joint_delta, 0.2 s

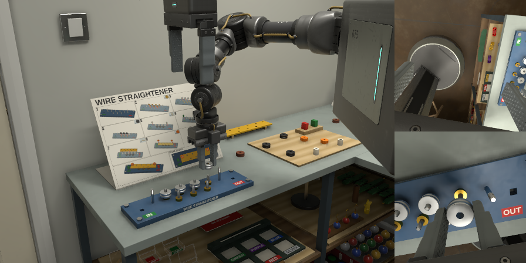R joints 91 43 -113 114 -69 -8 31, 452 -294 87, 0 0 -100, -78 -62 0, 31. L joints 149 10 -127 106 -49 49 -145, 457 107 443, 0 0 -100, 50 -87 0, 110. Torso joints 737. Base. Camera 396 734 554, 8 -94 -33, -100 -7 -3

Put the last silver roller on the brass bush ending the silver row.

R487498498492508490494490 B500500500
